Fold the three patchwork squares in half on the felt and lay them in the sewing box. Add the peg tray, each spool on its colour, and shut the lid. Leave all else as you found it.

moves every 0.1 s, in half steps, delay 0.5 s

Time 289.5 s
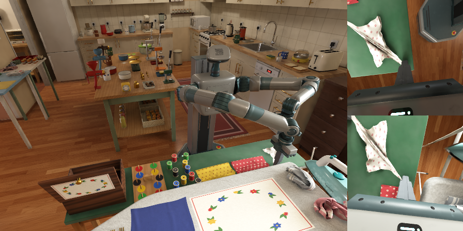C532 R640713436501600501524501403000e562623464 L669713491499600498476502597000e730640550

R491444523 L505444482e491468494
R487448546500500500519 L513448461500500500530e488470484
R479452575 L525452432e482480469
R475454594500500500510 L533454410500500500510e478484457
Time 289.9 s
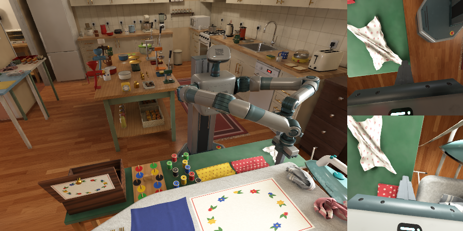C532 R640711434500600500524500403000e562624464 L668711493499600499476500597000e730639552

R474462597500500500500 L533462410
R477472583 L528472425
R483482556 L518482453499500498500
hold
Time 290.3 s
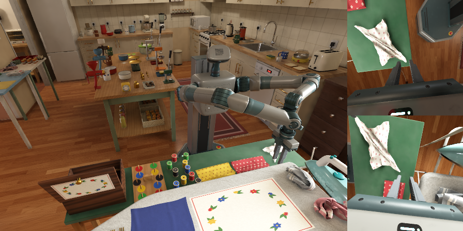C532 R639703438501600499524499403030e560617466 L670703490499600499476500597030e730635551

R495496510
hold
hold
R508516509502500499522 L489514509500498500520
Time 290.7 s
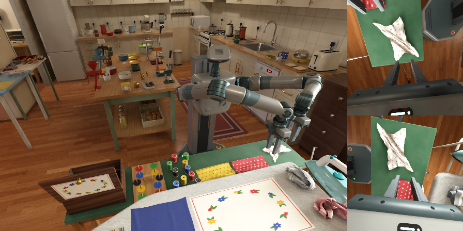C532 R636697452501600499524499403040e554607468 L675697476498600500476500597040e726632545

R517534515500498500540 L481534519500498500540
R527554521500498500540e540532500 L477554527500498500527
R527562521500496500500e543536501 L475562528500498500500
R521558515500498500500 L481558522500498500500
R509550511 L486548511
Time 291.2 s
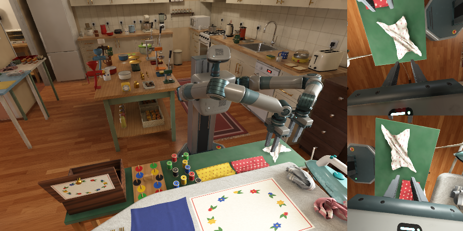C532 R635697455501600499524499403040e553605468 L676697474499600500476500597040e726632544

R502538503 L493538504
R498532501 L497530502
R498524501 L497524502
R498516501 L498516501
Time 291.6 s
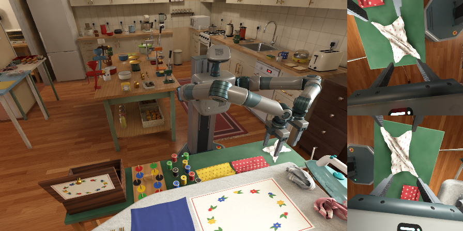C532 R639704457500600500525500403084e558609468 L673704477499600500475500597081e726635544

R498508501 L498508501
R498506501500500500503
R497506502500500500503 L499506498
R497506502500500500507 L501506497500500500507
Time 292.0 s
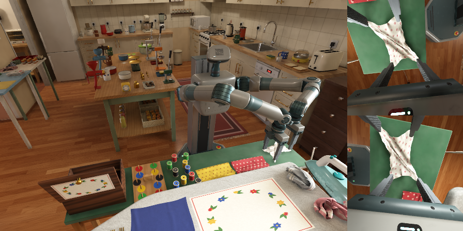C532 R640711458500600500526500403084e560613468 L672711478499600500474500597081e727639544

R494506502 L501506494
R489506502500500500510 L502506492500500500508
R487506501 L504506488
R484506501498500501508 L505506485499500498508
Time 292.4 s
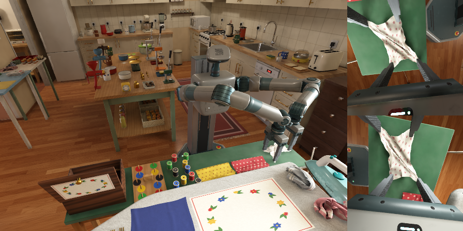C532 R640713458500600500526500403084e561614467 L672713479499600500474500597081e727640544

R481506500 L507506481e492496488
R478506500498500501509 L507506481499500498509e492496488
R478506500 L508506479
R478506500498498501507 L509504480499500498507
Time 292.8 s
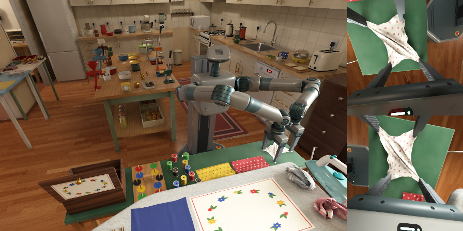C532 R640713458501600500526500403097e560614467 L672713478499600500474500597095e727640543

R478506500 L509504477497500499500
R481506500498498501505 L509504480497500499505
R481506500 L507504481
R483506499 L506504484497500499503
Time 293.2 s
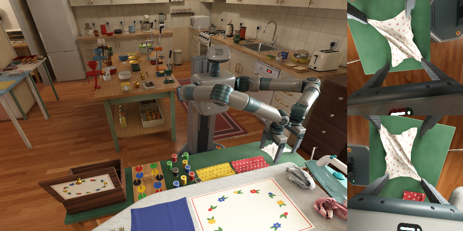C532 R638713458501600500525500403113e559613467 L673713475499600500474500597113e726639542

L504504488
R487506499 L504504491
hold
hold
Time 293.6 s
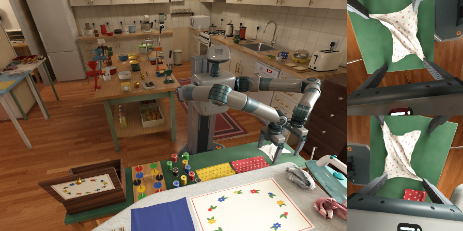C532 R636713458501600501526500403125e556613466 L674713472499600500474499597124e725639540

hold
hold
hold
R493494500 L500492500
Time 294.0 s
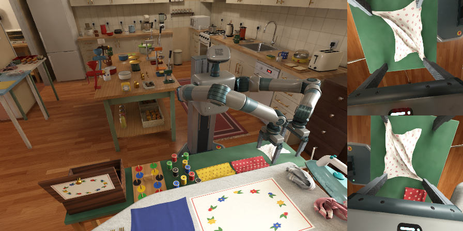C532 R634713458501600501526500403125e555612466 L675713470499600500474500596127e725639539

R493480500 L500478500
R496458500 L500456500
R498438504e496468512 L498438501
R498436504 L497436502
R497446502 L498446501
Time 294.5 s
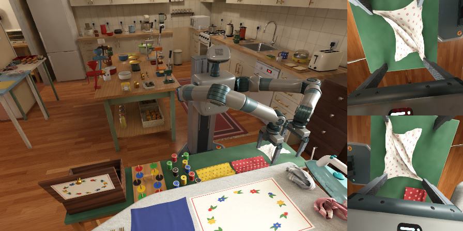C532 R634713458501600501526500403125e555612465 L675713470499600500474499596127e725639539

R497468499 L498466501
hold
R498494501
hold
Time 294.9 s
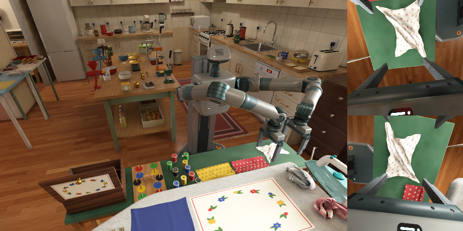C532 R633707458501600500526500403125e553609466 L676707470499600499474500596127e725637540

hold
hold
R499498498500498500500 L495498503500498500500
R500498496500494500500 L494496506500494500500
